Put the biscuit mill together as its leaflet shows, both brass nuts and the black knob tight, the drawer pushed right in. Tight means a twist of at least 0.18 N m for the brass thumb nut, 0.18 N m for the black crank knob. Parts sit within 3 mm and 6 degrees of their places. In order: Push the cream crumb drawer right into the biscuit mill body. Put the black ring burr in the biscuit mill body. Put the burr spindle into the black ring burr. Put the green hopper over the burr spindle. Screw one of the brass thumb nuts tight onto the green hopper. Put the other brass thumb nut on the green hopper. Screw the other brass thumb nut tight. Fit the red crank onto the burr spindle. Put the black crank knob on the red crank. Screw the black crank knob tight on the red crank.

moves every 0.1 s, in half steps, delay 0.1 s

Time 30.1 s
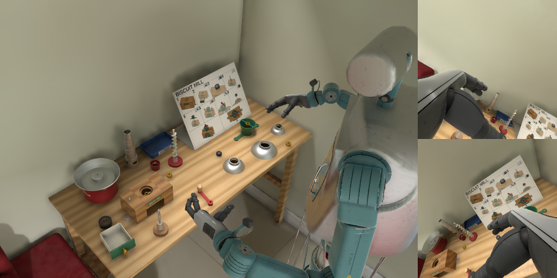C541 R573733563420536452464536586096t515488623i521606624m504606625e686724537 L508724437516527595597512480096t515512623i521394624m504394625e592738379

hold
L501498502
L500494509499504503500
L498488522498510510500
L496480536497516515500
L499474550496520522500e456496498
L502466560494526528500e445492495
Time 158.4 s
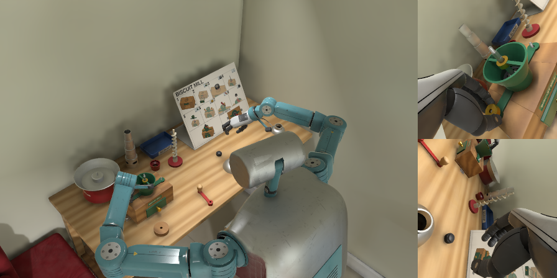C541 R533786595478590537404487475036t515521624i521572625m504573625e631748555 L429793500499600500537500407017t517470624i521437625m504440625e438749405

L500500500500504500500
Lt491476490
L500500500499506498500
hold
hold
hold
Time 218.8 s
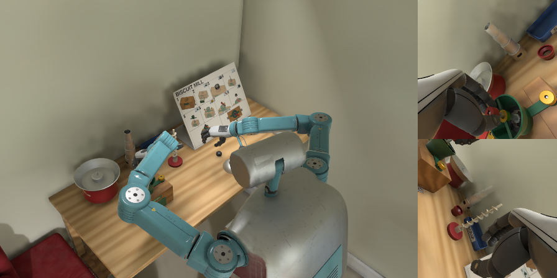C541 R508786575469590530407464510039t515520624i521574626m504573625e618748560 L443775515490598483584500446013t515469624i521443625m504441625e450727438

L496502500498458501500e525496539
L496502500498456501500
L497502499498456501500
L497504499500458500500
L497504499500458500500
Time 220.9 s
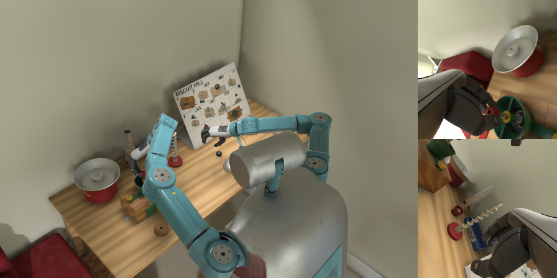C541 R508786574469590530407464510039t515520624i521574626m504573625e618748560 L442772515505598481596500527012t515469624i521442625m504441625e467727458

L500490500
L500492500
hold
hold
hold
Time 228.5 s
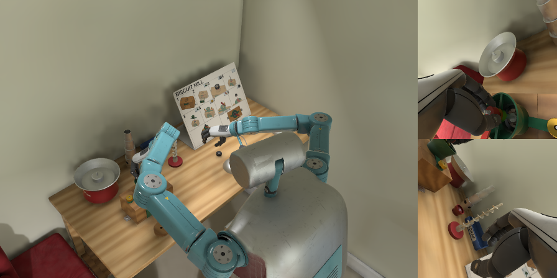C541 R509786576470591529406466509039t515520624i521574626m504573625e618748560 L442778515501598481600499502013t516469624i521442625m504441625e460728452

R520530546485484476500 L500500500t500501500i500498500m500498500
R525546557480478470500 L500490500t500501500i500497500m500497500
R527556560476476467500 L499478498502502499500t500502500i500497500m500497500
R523554551477476469500 L494458497504510500500t499508500i500490500m500491500
R516550539480480474500 L487444493508520503500t499503500i500496500m500497500
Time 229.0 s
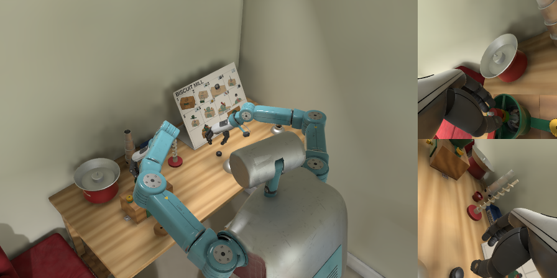C541 R516797588490599509401490497039t515520624i521574626m504573625e613747562 L442775515501598481600499501020t517473624i521438625m504437625e460727451

R511538526487486484500 L479432486513538507500t499506500i500492500m500493500
R507528514494494492500 L468432478516552509500t499505500i500493500m500493500e452464410
R503512505498498496500 L456440471520568512500t499504500e443474379
R501504502 L444456466521582518500
L437480463518588522500
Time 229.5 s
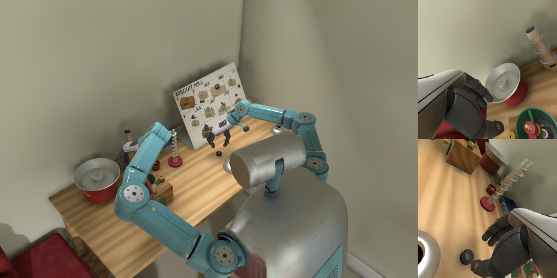C541 R518805593500600500401500488039t515520624i521574626m504573625e603750563 L433759511488599498590510457039t515480624i521427625m504427625e450718432

L437500461514588527500
L437524463511582530500e473554376
L440542464510576531500e487550394
L450552470505562527500e495546421
L461554478504544520500
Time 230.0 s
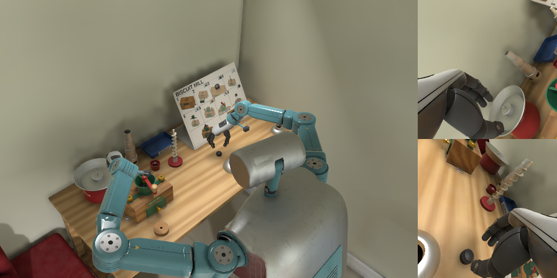C541 R518805593500600500401500488039t515520624i521574626m504573625e603750563 L416763502470592526527534410040t515481624i521426625m504426625e439731395

L475546486502526512500
L485532492499514507500
L494516497
hold
L500502500
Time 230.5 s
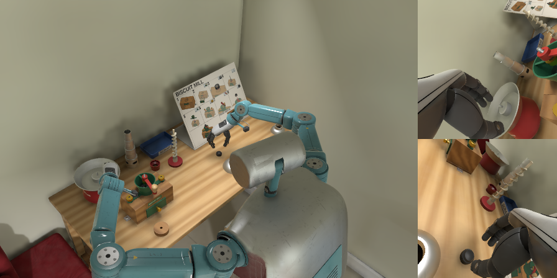C541 R518805593500600500401500488039t515520624i521574626m504573625e603750563 L412770500468590530513536408040t515481624i521426625m504426625e439735391

hold
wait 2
R499508498
R500516496
R501530493
R501540493
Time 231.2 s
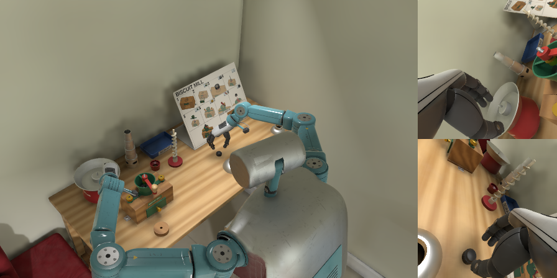C541 R518807592500600500401500488039t515520624i521574626m504573625e603751563 L412771500468590530513536408040t515481624i521426625m504426625e439735391

R501544493
R500540496
R499530498
R500516500
R500506500
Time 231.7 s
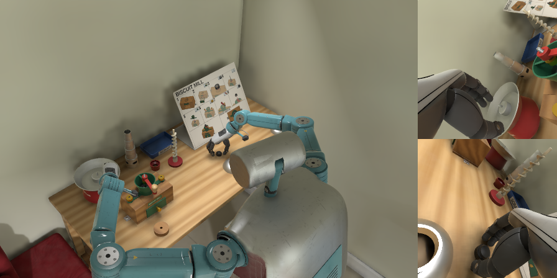C541 R518817591500600500401500488039t515520624i521574626m504573625e603755562 L412770500468590530513536408040t515481624i521426625m504426625e439735391

hold
Rt500504500i500496500m500497500
Rt500506500i500494500m500495500
Ri500494500
Rt500505500i500494500m500495500
Rt500504500i500494500m500495500
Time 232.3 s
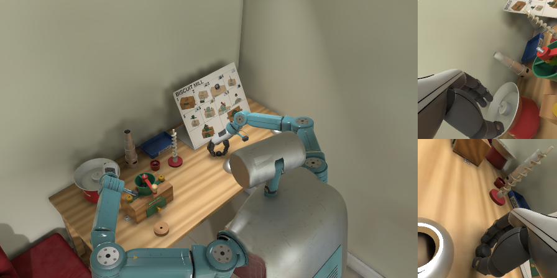C541 R518817591500600500401500488028t515525624i521568626m504569625e603755562 L412770500468590530513536408040t515481624i521426625m504426625e439735391

Rt500504500i500494500m500495500
Rt500499500i500493500m500495500
Rt500503499i500497499m500500499
Rt501509498i500495498m500499499
Rt501516496i500494497m500499499
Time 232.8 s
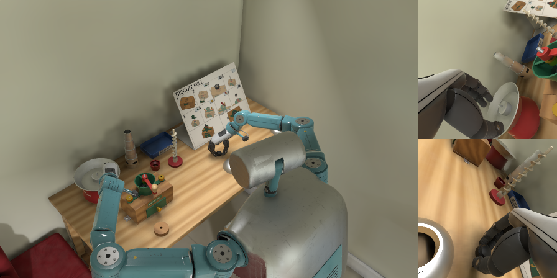C541 R518817591500600500401500488023t515526625i521562626m504565625e603755562 L412770500468590530513536408040t515481624i521426625m504426625e439735391

Rt501511497i500495498
R500494500t500509498
R500484500t500507498
R500464500e504478503
R500452500
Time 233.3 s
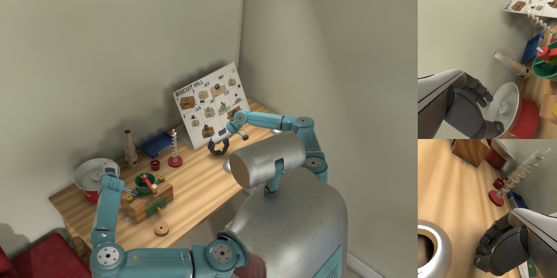C541 R518815591500600500401500488021t515528624i521563625m504565625e603755562 L412771500468590530513536408040t515481624i521426625m504426625e439735391

R500454500
R500466500
R500482500
hold
hold
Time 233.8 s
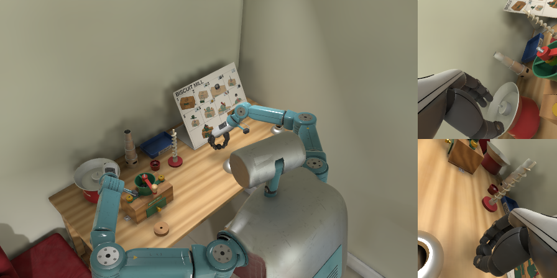C541 R518806591500600500401500488021t515528624i521563625m504565625e604750563 L412771500468590530513536408040t515481624i521426625m504426625e439735391

R500500500
hold
R496496497
R491490491
R484478482t502508499
R473464471
R461452460
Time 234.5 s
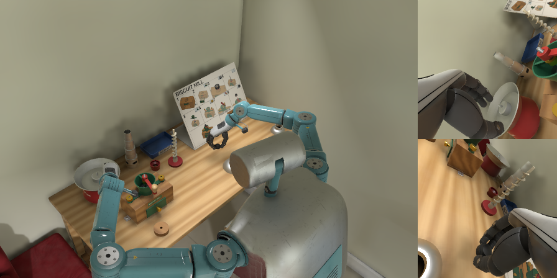C541 R515801588500600500401500488021t516528624i521563625m504565625e603748563 L412770500468590530513536408040t515481624i521426625m504426625e439735391

R449444446
R442440438e467466502
R440442432502498499500
R436444430
R433448429501500502500
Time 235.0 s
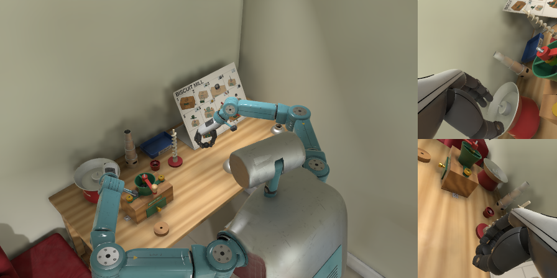C541 R500787571501600501401501487021t516528625i521563625m504565625e593741563 L412771500468590530513536408040t515481624i521426625m504426625e439736391

R433452429
R432456427t500508498e439468487
R430460424e432466482
R430464424503500501500e427470477
R429468425e424474472
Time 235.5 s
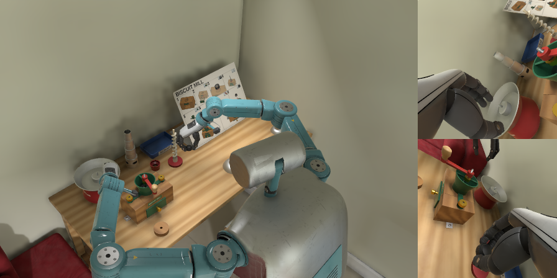C541 R483776554500600501401500488021t516528625i521563625m504565625e580734561 L412770500468590530513536408040t515481624i521426625m504426625e439735391

R428470423e426474467
R428472423
R429474422
R427478421
R427482421
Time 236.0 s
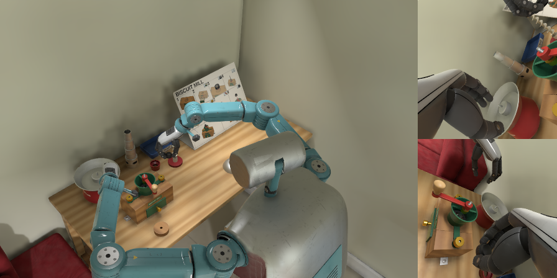C541 R462768532500600502401500488021t516528625i521563625m504565625e556728549 L412770500468590530513536408040t515481624i521426625m504426625e439735391

R429488425501500502500e428486436
R433494429t500510497i499493498m500497498e436488434
R445500439t500511497m501496499
R457508453t500512497i499492498m501496499
R471512470
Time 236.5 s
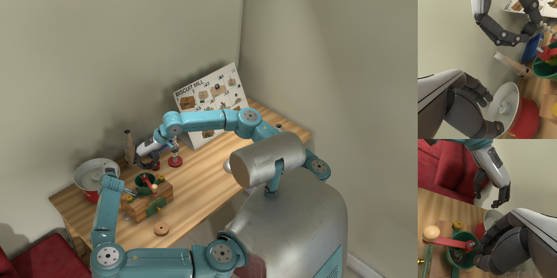C541 R445767515500600502401500488021t515529624i521563625m504565625e539727533 L412771500468590530513536408040t515481624i521426625m504426625e439735391

R485512485
R495508494
hold
hold
hold
R501502502503500501500
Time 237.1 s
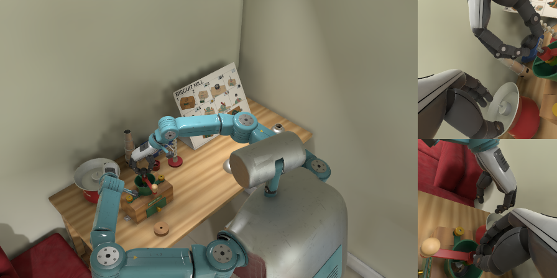C541 R443769513499600503401500488020t515529624i521563625m505565625e537728531 L412770500468590530513536408040t515481624i521426625m504426625e439735391

hold
R502502499504500503500
R501504497506500503500
R502506499506500503500
R502508499504500503500t502512496
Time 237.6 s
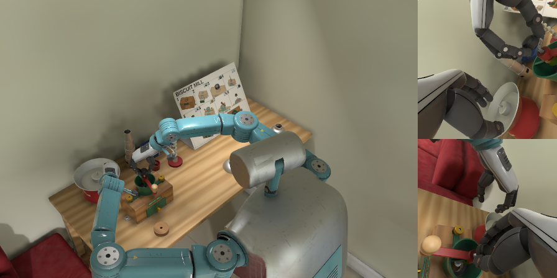C541 R443770513498600506401498488020t515529624i521563625m505565625e538727532 L412770500468590530513536408040t515481624i521426625m504426625e439735391

R500508500504500503500
R500510500
R500508500
R500506500
hold
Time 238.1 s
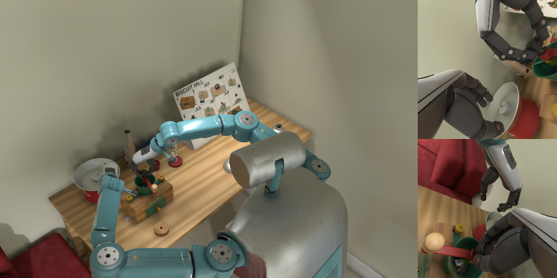C541 R443772513496600508401497488020t516529624i521563626m505565625e539728533 L412771500468590530513536408040t515481624i521426625m504426625e439735391

R500502500
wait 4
R500502500
R500504500
R500504500
hold
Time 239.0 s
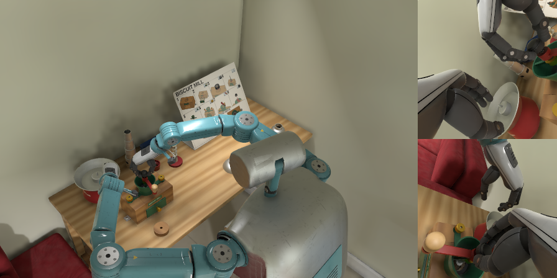C541 R443773513496600508401497488020t516529624i521563626m505565625e539728533 L412770500468590530513536408040t515481624i521426625m504426625e439735391

R500502500t500509498i500494498
R500502500t500503499i500498499m500499499
Rt500499500i500501500m500501500
Rt500499500i500501500m500502500
Rt500498500i500502500m500502500
Rt500498500i500503500m500503500
Rt500494500i500508500m500505500
Rt500492500i500510500m500507500
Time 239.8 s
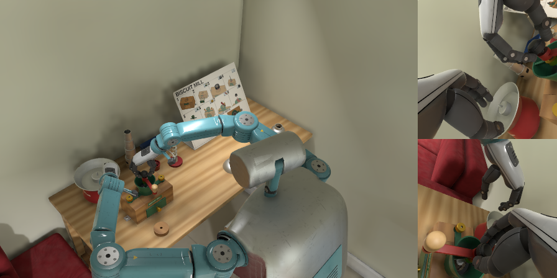C541 R443773513496600508401497488027t516526624i521567625m505568625e539729533 L412771500468590530513536408040t515481624i521426625m504426625e439735391

Ri500507500m500506500
hold
hold
hold
R500498500
R500492500t499500501
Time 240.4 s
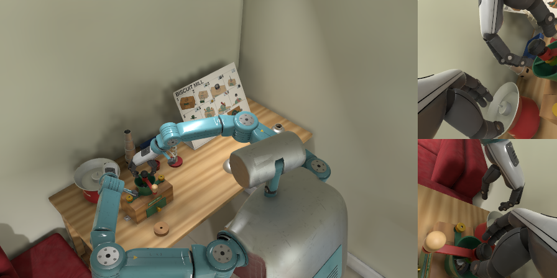C541 R443773513496600508401497488042t516518624i521575626m504575625e539729533 L412770500468590530513536408040t515481624i521426625m504426625e439735391

R502484499
R505470493504496503500
R513460486508490507500t500498500i500503500m500503500
R524452474516478514500t500497500e531462520
R534454462525468521500
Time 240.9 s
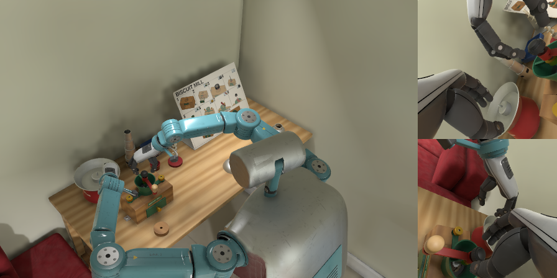C541 R445766511492599512402494482044t515517625i521577626m504577625e540725533 L412771500468590530513536408040t515481624i521426625m504426625e439735391

R546466451536456526500
R553482442547448529500
R559502440554446530500
R558518438557450527500
R551528446550460521500e508484498
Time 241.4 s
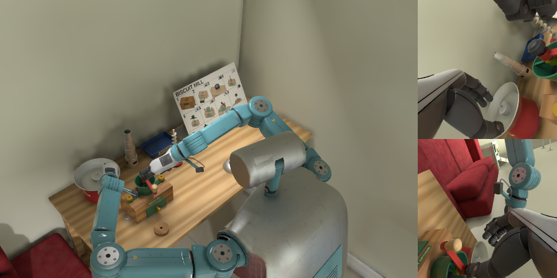C541 R457760498458582539421488439047t515516625i521578626m504578625e550716540 L412770500468590530513536408040t515481624i521426625m504426625e439735391

R540530456540470515500e501492497
R529526469525482509500e495498494
R518518479514490504500e494504497
R509510491507496501500
hold
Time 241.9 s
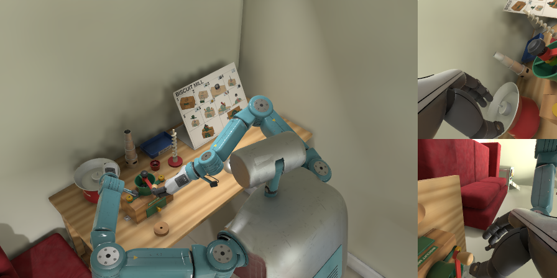C541 R464766489441564549436500423047t515516625i521578626m504578625e551715540 L412771500468590530513536408040t515481624i521426625m504426625e439735391

R500500500
hold
hold
hold
R494506505
R488514511
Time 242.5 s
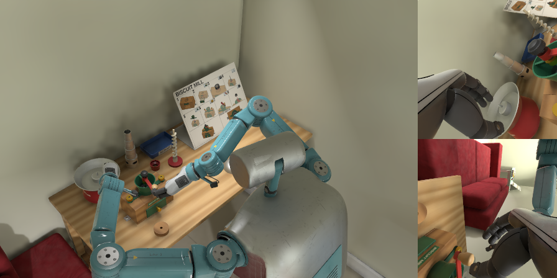C541 R464766489441564549436500423047t515516625i521578626m504578625e550716540 L412770500468590530513536408040t515481624i521426625m504426625e439736391

R478526518
R473532521498502501500
R471532522
R474528520
R482520514
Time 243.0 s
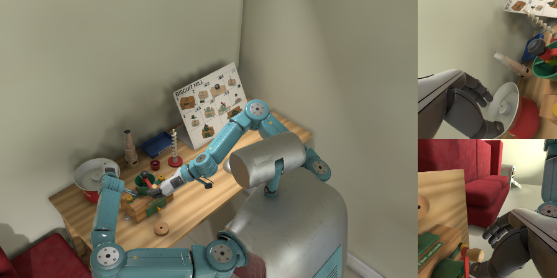C541 R458773494442564550435500424047t515516625i521578626m504578625e548722541 L412771500468590530513536408040t515481624i521426625m504426625e439736391

R489512510
hold
hold
hold
Rt500506500i500495500m500495500
hold
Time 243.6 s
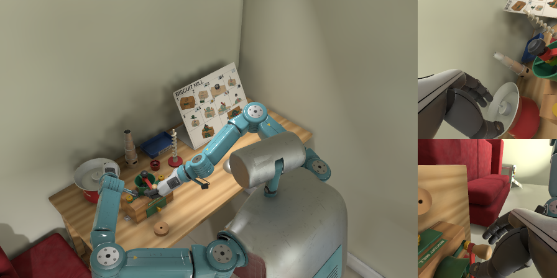C541 R456775496442564550435500424047t515516625i521578626m504578625e548724541 L412770500468590530513536408040t515481624i521426625m504426625e439736391

Rt500506500i500495500m500495500
Rt500506500i500494500m500495500
Ri500495500m500495500
Rt500505500i500494500m500495500
Rt500505500i500494500m500495500
